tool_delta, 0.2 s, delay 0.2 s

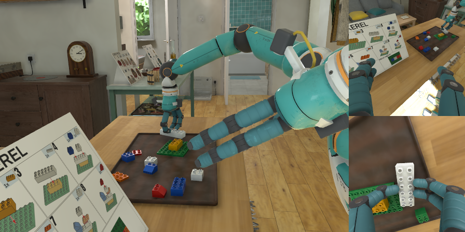R -20 385 1159, 1 100 0, 47 -1 88, 25, tips 0 -23 129, 12 19 130, -12 19 130. L 85 142 398, -55 58 60, 74 2 67, 126, tips 0 75 145, 12 -74 147, -12 -74 147. Base. Camera 423, -1 27 96, 100 3 0

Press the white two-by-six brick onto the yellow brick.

R486484469500500532485t500512494i500489495m500490496 L500500500
